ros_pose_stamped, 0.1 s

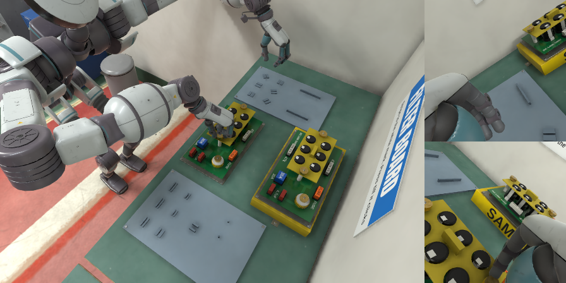R 725 73 897, 3 1 -100, 93 37 4, 9, tips 20 37 153, 25 77 155, 9 56 87. L 726 486 975, 1 -1 -100, -100 0 -1, 29, tips 22 -33 153, 34 -82 155, 9 -83 154. Base. Camera 1031 -477 1721, -31 50 -81, 84 54 2
right_pose: {position: {x: 0.7254, y: 0.0733, z: 0.8970}, orientation: {x: 0.562, y: 0.827, z: 0.013, w: 0.013}}
right_gripper: {position: 0.0090}
right_thumb: {thumb_x: 0.0199, thumb_y: 0.0373, thumb_z: 0.1535}
right_index: {index_x: 0.0255, index_y: 0.0773, index_z: 0.1551}
right_middle: {middle_x: 0.0090, middle_y: 0.0561, middle_z: 0.0869}
left_pose: {position: {x: 0.7261, y: 0.4862, z: 0.9747}, orientation: {x: -0.708, y: 0.706, z: -0.006, w: 0.002}}
left_gripper: {position: 0.0289}
left_thumb: {thumb_x: 0.0218, thumb_y: -0.0331, thumb_z: 0.1528}
left_index: {index_x: 0.0339, index_y: -0.0822, index_z: 0.1548}
left_middle: {middle_x: 0.0094, middle_y: -0.0827, middle_z: 0.1542}
base: {forward: 0.0000, left: 0.0000, turn_left: 0.000}

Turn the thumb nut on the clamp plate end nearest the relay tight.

right_pose: {position: {x: 0.7246, y: 0.0740, z: 0.8974}, orientation: {x: 0.562, y: 0.827, z: 0.013, w: 0.012}}
right_gripper: {position: 0.0082}
right_thumb: {thumb_x: 0.0219, thumb_y: 0.0358, thumb_z: 0.1530}
right_index: {index_x: 0.0237, index_y: 0.0798, index_z: 0.1546}
right_middle: {middle_x: 0.0090, middle_y: 0.0561, middle_z: 0.0865}
left_pose: {position: {x: 0.7259, y: 0.4864, z: 0.9747}, orientation: {x: -0.708, y: 0.706, z: -0.006, w: 0.002}}
left_gripper: {position: 0.0293}
left_thumb: {thumb_x: 0.0219, thumb_y: -0.0332, thumb_z: 0.1532}
left_index: {index_x: 0.0339, index_y: -0.0823, index_z: 0.1548}
left_middle: {middle_x: 0.0093, middle_y: -0.0823, middle_z: 0.1542}
base: {forward: 0.0000, left: 0.0001, turn_left: 0.000}
